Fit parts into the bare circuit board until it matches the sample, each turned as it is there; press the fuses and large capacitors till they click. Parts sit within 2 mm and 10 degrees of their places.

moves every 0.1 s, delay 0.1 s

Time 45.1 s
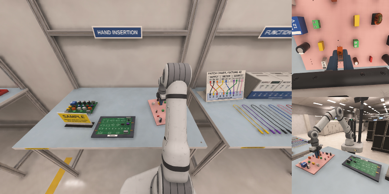C538 R534645414500600501520501402011e530540337 E483538

R466485472499526501500
R468493474499536501500
R472498478499541500500
R476499481500542500500
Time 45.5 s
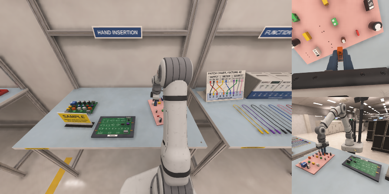C538 R520639403500600500477500403011e524532326 E483538

R478499482500542501500
R478500481500541501500
R477500481499541501500
R477500482499542500500
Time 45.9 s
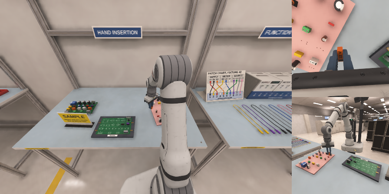C538 R510639395500600500424500435011e520528320 E483538

R478499482500542500500
R478500482500542501500
R478499482500542501500
R477500482500542501500
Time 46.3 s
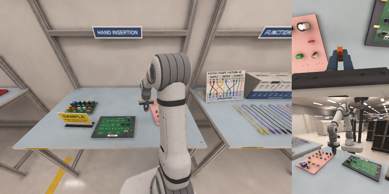C538 R500639387500600500400500492011e517526315 E483538

R477500481500541500500
R478499482500541500500
R478500482499542501500
R478500482500542501500
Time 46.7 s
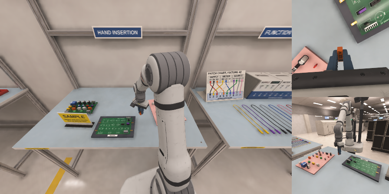C538 R489639378500600500419500558011e513524309 E483538

R477499481500542501500
R476499481500542501500
R474501479499542500500
R471503476500540500500
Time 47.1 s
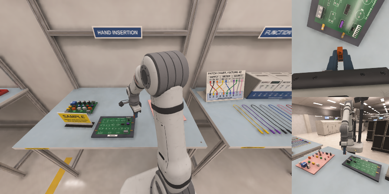C538 R480639371500600500462500592011e511523306 E483538

R467507473500530501500
R468512473500519501500
R476518481500509500500
R487522489
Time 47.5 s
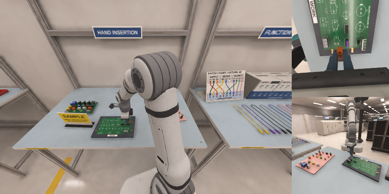C538 R466644360501600501500499600011e504523303 E483538

R495519495
R499513499500500501500
R500506500
hold
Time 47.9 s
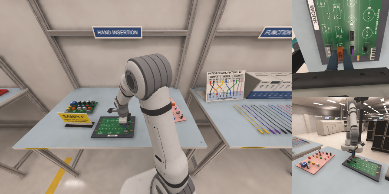C538 R465650358500600500500500600011e502525306 E483538

hold
R500504499
R501508499
R501509500
R500507500
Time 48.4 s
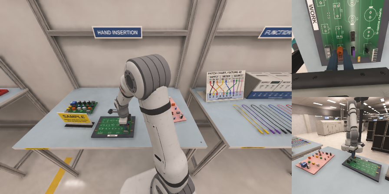C538 R465653358500600500500500600011e501526308 E483538

R500507500
R500507500
R500505500
hold
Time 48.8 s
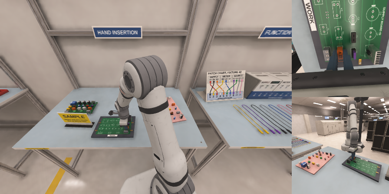C538 R465656358500600500500500600011e499527309 E483538

hold
R500501500500500500510
R500501500500500500508
hold
hold
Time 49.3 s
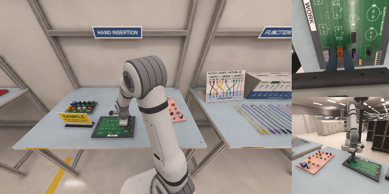C538 R465656358500600500500500600020e499527309 E483538

hold
hold
R500500500
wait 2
R500489500
R502478500
R513471503
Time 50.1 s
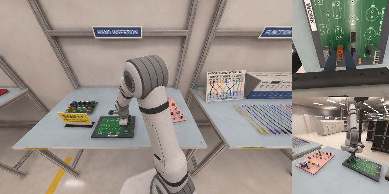C538 R465653358500600500500500600019e500527308 E483538

R527471508500499500519
R539479511499496500500
R546488512499493500500
R549495513500490499500
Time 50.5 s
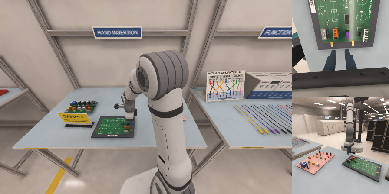C538 R477643362499600500496500600026e509522302 E483538

R550498514501488499500
R550500514500488499500
R550500514500488499500
R550501514500487499500
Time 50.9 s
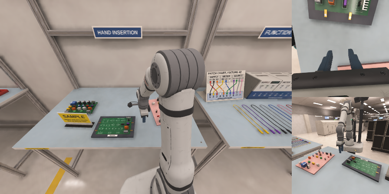C538 R499642367500600500480500598038e517521302 E483538

R550501513501488499500
R547502513501490499500
R542503512500492499500
R534505509
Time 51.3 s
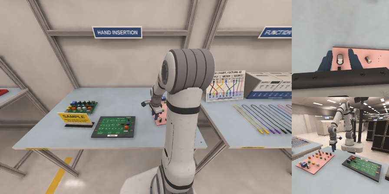C538 R519642373500600500464499593038e523521304 E483538

R526507507
R514509504
R505509502500499500500
R500506500
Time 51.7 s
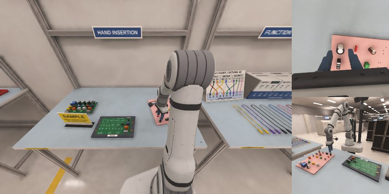C538 R529646375500600500461500592038e527523309 E483538

hold
hold
hold
R502507501
